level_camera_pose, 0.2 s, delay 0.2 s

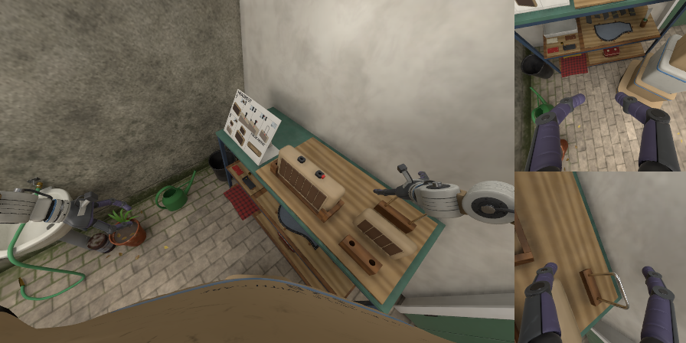R 512 517 349, 34 67 66, 82 -56 14, 126, tips 0 -74 146, 0 74 147. L -441 552 238, 51 82 27, 47 0 -88, 45, tips 0 31 146, 0 -31 146. Base. Head 2 52. Camera 1588, 0 79 61, 100 0 0
R628629337534567566582444514126t500500500i500500500 L390638310551582527547500412045t500500500i500500500 B500500500 E500500

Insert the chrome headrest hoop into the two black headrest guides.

R632632335544562565587454486126 L390638310551582527547501412046i500499500 E499499
